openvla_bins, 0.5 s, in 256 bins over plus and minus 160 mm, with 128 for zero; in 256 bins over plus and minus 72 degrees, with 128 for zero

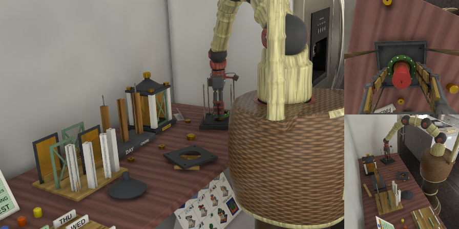R 227 -14 2030, 7 95 31, -21 32 -92, 85. Base. Camera 697, -7 -95 -31

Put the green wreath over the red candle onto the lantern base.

128 143 133 128 128 128 141 128 128 128
